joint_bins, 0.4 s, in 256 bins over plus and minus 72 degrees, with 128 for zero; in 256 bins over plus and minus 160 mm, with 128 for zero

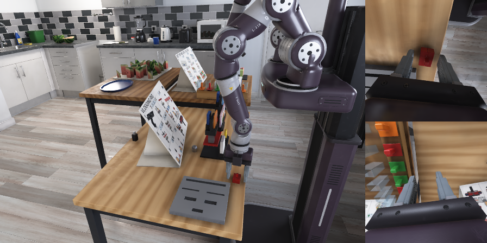R joints 41 25 29 102 1 24 -50, 333 -421 241, 1 1 -100, -14 99 1, 43. L joints 14 35 83 81 2 -19 69, 215 228 22, 0 1 -100, -100 9 0, 54. Torso joints 805. Base. Camera 205 971 607, 26 -86 -43, -96 -27 -3

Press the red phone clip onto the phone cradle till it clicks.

128 128 128 128 128 128 128 117 128 130 128 126 128 128 128 146 128 128 128 128
